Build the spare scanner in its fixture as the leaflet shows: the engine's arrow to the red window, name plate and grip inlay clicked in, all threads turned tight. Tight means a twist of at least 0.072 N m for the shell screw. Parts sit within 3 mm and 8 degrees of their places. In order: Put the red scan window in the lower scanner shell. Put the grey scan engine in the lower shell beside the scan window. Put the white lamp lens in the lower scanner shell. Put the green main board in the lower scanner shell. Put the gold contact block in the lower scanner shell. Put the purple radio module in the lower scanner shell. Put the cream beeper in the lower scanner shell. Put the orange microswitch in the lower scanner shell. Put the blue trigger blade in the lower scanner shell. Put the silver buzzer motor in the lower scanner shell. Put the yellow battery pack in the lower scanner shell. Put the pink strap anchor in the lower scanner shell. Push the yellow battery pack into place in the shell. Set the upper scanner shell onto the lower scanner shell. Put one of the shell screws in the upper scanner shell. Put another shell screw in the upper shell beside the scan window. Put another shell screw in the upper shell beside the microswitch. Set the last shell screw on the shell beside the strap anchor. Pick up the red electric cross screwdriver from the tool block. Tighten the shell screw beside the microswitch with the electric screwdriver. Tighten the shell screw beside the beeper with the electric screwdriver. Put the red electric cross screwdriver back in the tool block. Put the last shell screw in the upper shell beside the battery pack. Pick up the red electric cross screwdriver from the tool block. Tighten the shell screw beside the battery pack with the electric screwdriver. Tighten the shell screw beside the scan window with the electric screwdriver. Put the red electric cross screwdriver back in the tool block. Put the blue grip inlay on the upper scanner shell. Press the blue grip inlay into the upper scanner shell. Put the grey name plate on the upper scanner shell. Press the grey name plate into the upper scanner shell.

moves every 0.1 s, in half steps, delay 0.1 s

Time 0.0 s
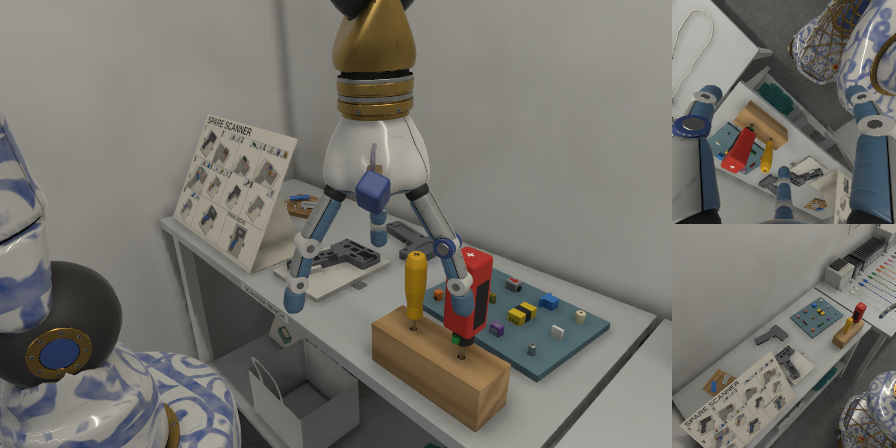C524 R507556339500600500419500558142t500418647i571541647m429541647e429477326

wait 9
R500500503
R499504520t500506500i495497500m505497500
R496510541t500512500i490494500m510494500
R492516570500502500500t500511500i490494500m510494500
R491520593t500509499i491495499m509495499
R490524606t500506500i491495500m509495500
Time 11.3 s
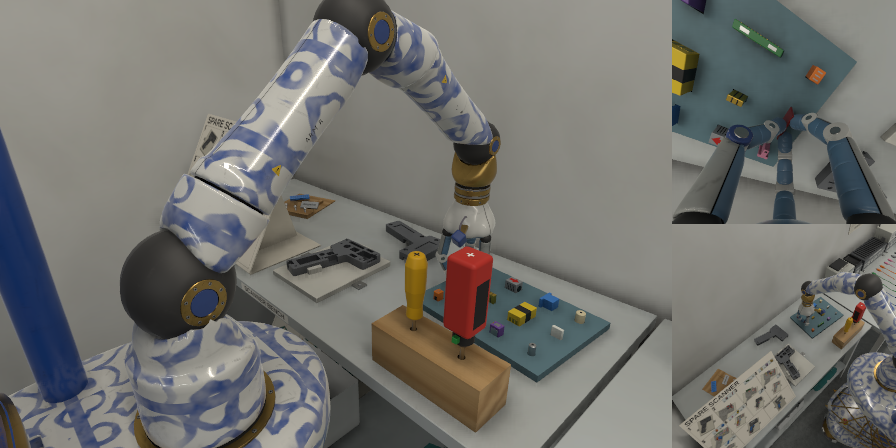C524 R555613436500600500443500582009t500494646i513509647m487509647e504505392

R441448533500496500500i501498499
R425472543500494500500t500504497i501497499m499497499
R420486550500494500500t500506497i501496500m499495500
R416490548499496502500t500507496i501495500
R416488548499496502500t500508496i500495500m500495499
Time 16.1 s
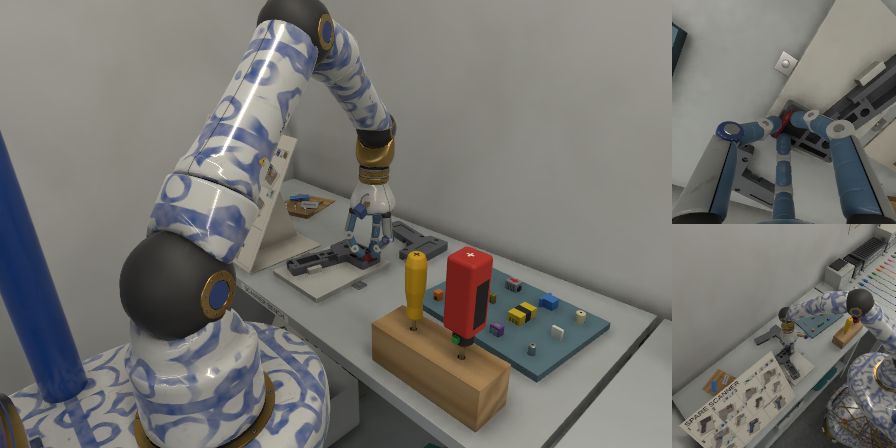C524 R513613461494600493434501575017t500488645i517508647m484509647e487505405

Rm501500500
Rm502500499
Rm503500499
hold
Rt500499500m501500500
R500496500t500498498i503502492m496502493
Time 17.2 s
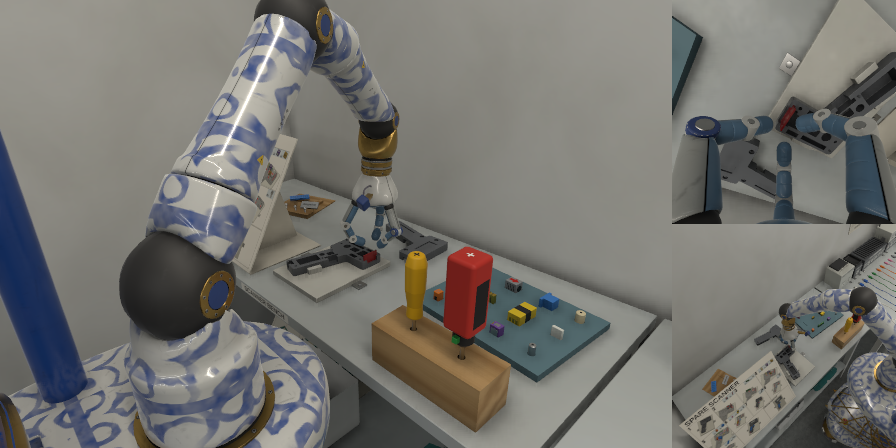C524 R516608460495600494434501575031t500477634i521512635m480512634e487503403

R591498460504504497500t500499500
R593502457502504496500
R593502457502504496500t500500499
R594502459504504497500t500500499
R594502459504504497500
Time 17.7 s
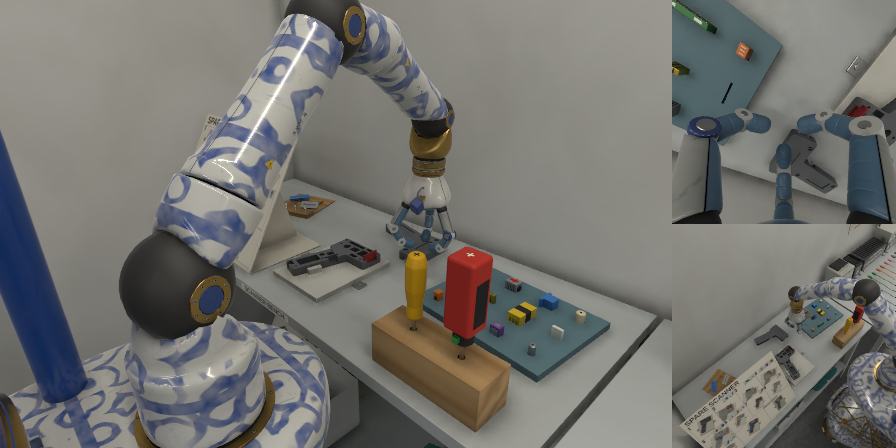C524 R541607449497600496437501578033t500475633i521512632m479512632e497504397

R592502458504506497500
R593500457503506495500
R593502457503504495500
R589506459504504497500
R574520468504504497500
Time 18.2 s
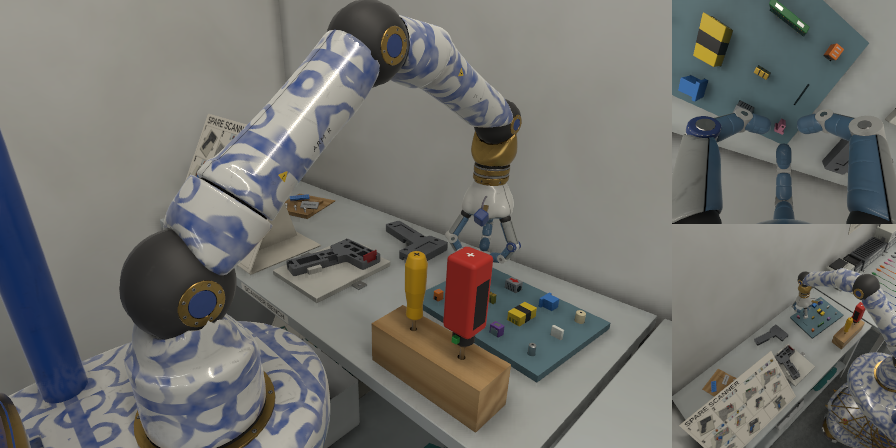C524 R569607436499600499441500581033t500476632i521512632m479512632e512512391

R551532478
R526534488
R509528495
R500516500
hold
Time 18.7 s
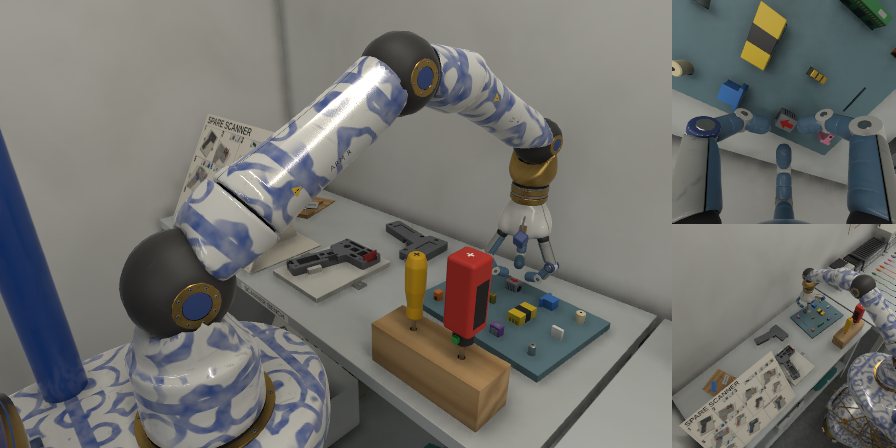C524 R578614432500600500442500582033t500476632i521512632m479512632e517518390

hold
hold
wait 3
R500506500
R497514501
R497516501500502500500
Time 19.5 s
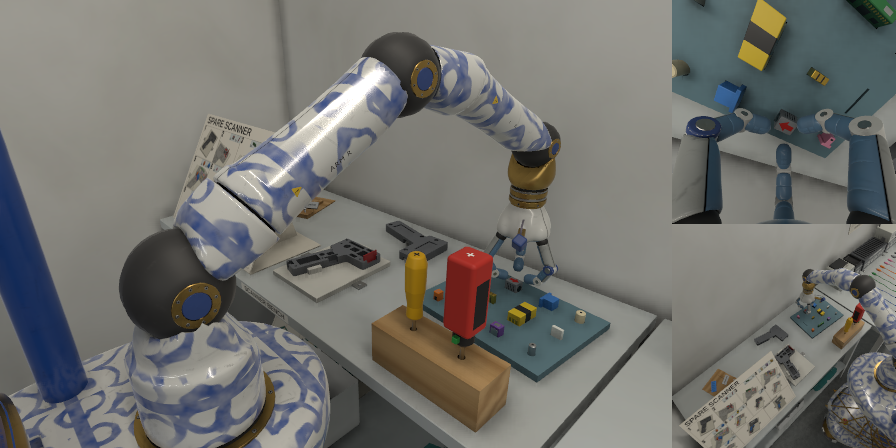C524 R578616432500600500442500582033t500476632i521512632m479512632e517518390

R497512501
R500508500
hold
hold
hold
